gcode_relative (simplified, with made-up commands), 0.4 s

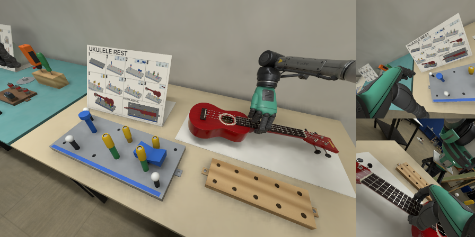R 509 -294 93, 0 1 -100, -97 24 0, 34, tips 15 22 124, 23 71 125, 6 72 125, -10 42 56, -22 42 51. L 448 419 325, 0 -1 -100, -100 0 0, 96, tips 15 12 123, 21 -106 124, 4 -106 125, -13 -107 122, -28 -104 102. Base. Head 0 36. Camera 145 0 473, 73 0 -69, 0 -100 0

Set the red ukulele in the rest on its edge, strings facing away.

T1 G91 G1 X-7.2 Y7.7 Z18.9 A0.1 B-0.1 C14.9 S19.4
